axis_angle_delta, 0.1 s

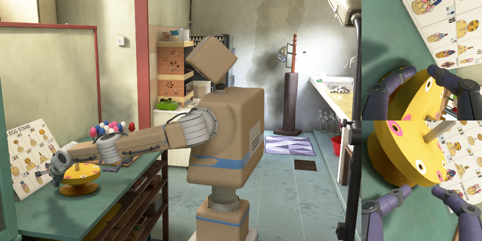R 605 -31 90, 76 53 -38, 59 -31 75, 29, tips 0 -23 146, 0 22 147. L 719 188 90, 69 -47 -56, 50 -26 83, 16, tips 0 16 146, 0 -16 147. Base. Camera -378 1353 691, 38 -90 -23, -92 -39 -1

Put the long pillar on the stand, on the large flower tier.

right position: -0.1 0.0 1.3; rotation: -0.85 0.14 0.51 0.1; gripper: 2.9; thumb: 0.0 -0.1 0.0; index: 0.0 0.0 0.0
left position: 0.0 -0.1 1.5; gripper: 1.6; thumb: 0.0 0.0 0.0; index: 0.0 0.0 0.0
base: 0.0 0.0 0.0
